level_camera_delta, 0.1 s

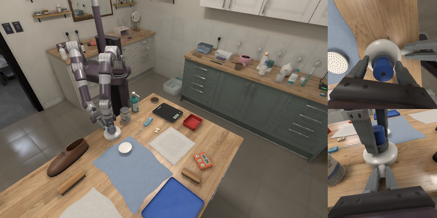R -408 932 878, 65 50 -57, -64 -3 -77, 21. L -343 888 820, 0 100 1, -40 -1 92, 74. Base. Camera 960, 2 65 76, 100 -3 0

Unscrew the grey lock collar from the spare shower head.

R500500500500500500480 L500500501500556501500 B500500500
